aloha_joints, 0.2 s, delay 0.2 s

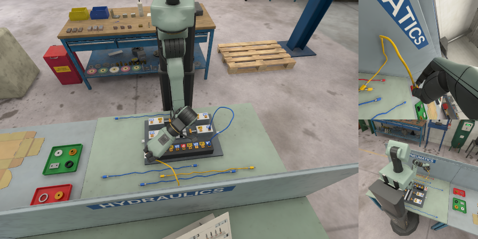R joints -12 21 127 -54 -105 3, 581 -74 309, 2 -49 -87, 82 -49 29, 0, tips 20 43 148, 22 69 150, 8 54 76, -14 52 67. Torso joints 685. Base. Camera 920 79 1033, -62 -4 -79, -5 100 -1
[-0.218, 0.362, 2.215, -0.941, -1.827, 0.049, 0.00, 0.020, 0.043, 0.148, 0.022, 0.069, 0.150, 0.008, 0.054, 0.076, -0.014, 0.052, 0.067, 0.685, 0.000, 0.000, 0.000]

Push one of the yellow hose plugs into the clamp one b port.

[-0.236, 0.203, 2.238, -0.714, -1.820, 0.240, 0.00, 0.028, 0.079, 0.131, 0.029, 0.034, 0.132, 0.008, 0.054, 0.076, -0.014, 0.052, 0.067, 0.685, 0.000, 0.000, 0.000]
